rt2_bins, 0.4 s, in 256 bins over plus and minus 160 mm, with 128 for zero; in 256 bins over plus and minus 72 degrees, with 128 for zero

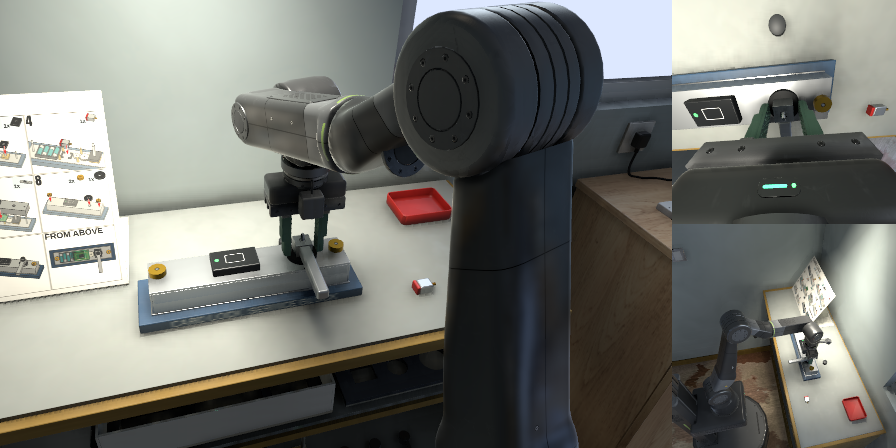R 562 72 94, 0 0 -100, 0 -100 0, 41. Base. Camera -51 255 587, 76 -29 -58, -31 -95 7

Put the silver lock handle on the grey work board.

0 128 128 128 128 128 128 254 128 128 128
